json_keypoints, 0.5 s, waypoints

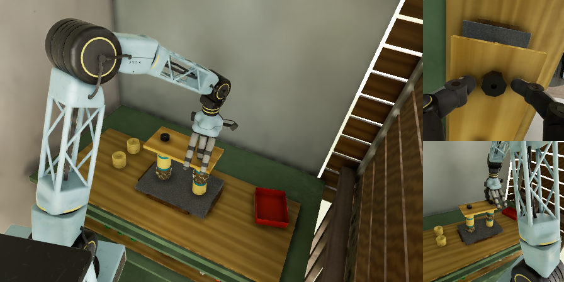R 569 -291 263, 1 1 -100, -99 15 0, 50, tips 0 -38 176, 30 124 157, 0 36 178, -30 125 157. Camera -344 -345 1062, 77 3 -64, 13 -98 12
{"arm": {"points": [568.8, -292.1, 382.8, 604.2, -296.5, 262.9, 534.6, -285.9, 262.6], "thumb": [0.0, -37.8, 175.7], "index": [30.3, 124.3, 156.9], "middle": [0.0, 35.9, 178.0], "ring": [-30.3, 124.8, 157.0]}}

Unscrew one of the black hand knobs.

{"arm": {"points": [568.9, -293.2, 382.5, 589.6, -302.0, 262.4, 548.6, -281.7, 262.6], "thumb": [0.0, -24.1, 175.7], "index": [30.3, 124.1, 157.3], "middle": [0.0, 22.3, 178.0], "ring": [-30.3, 124.7, 157.1]}}
